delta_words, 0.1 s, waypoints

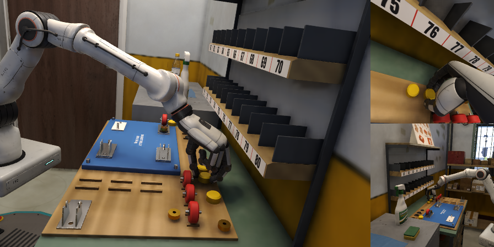R 110 387 712, 6 100 -1, 97 -6 -24, 30, tips 21 37 177, 34 87 179, 8 89 178, -14 57 86, -30 57 77. Base. Camera 423, 4 31 95, 99 -12 0

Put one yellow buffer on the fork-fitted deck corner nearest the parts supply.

R left 37 up 36 away 20 tipaway 1 cw 3 tipright 6 close 15t503534490i497483493m500485493r499501496l500501497 B500501500
